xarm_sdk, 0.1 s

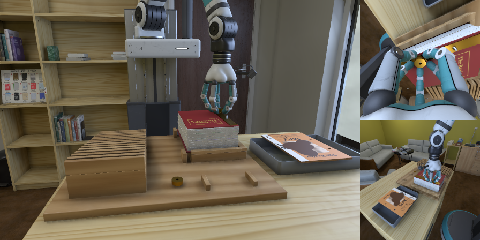R 461 228 133, 0 -1 -100, 26 -97 1, 32, tips 0 -23 146, 22 -7 146, 14 20 146, -15 20 146, -22 -7 147. Base. Camera 1215 16 303, -96 10 -26, 10 99 -1
arm.set_servo_cartesian([460.8, 227.9, 133.1, 179.7, 0.1, 14.9])
arm.set_gripper_position(175)
arm.move_thumb(0.0, -23.3, 146.4)
arm.move_index(22.4, -7.3, 146.3)
arm.move_middle(14.5, 19.5, 146.1)
arm.move_ring(-14.6, 20.4, 146.2)
arm.move_little(-22.2, -7.1, 146.7)
base.move(0.0, 0.0, 0.0)

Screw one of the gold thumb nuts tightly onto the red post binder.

arm.set_servo_cartesian([461.2, 228.2, 133.1, 179.8, -0.1, 41.4])
arm.set_gripper_position(181)
arm.move_thumb(0.0, -24.3, 146.4)
arm.move_index(22.6, -7.9, 146.2)
arm.move_middle(15.3, 20.3, 146.3)
arm.move_ring(-14.1, 20.2, 146.2)
arm.move_little(-23.3, -7.3, 146.9)
base.move(0.0, 0.1, 0.0)
